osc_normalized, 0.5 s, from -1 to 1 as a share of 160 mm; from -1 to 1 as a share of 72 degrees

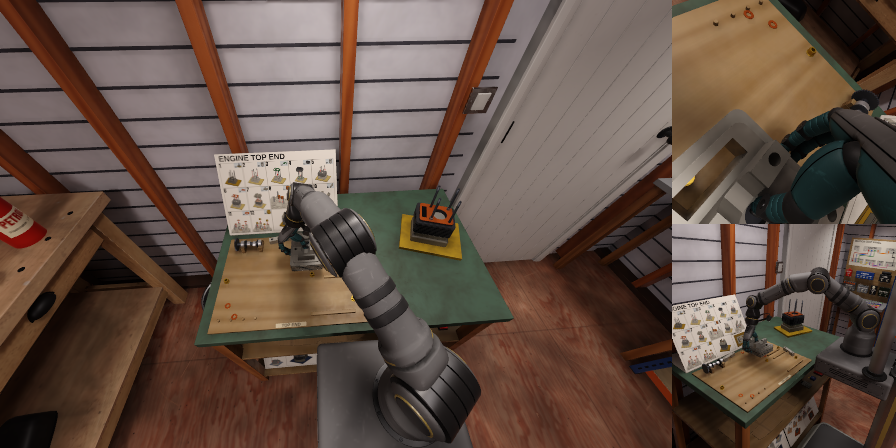R 478 255 85, -8 -34 -94, -4 94 -34, 39, tips 12 13 104, 18 65 105, 3 65 105. Base. Camera 18 157 744, 65 -4 -76, -6 -100 0

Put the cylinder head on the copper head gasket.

[-0.003, -0.005, 0.000, -0.002, -0.005, 0.000, 0.39, 0.000, 0.000, 0.000, 0.000, 0.000, 0.000, 0.000, 0.000, 0.000, -0.001, -0.815, -0.001]
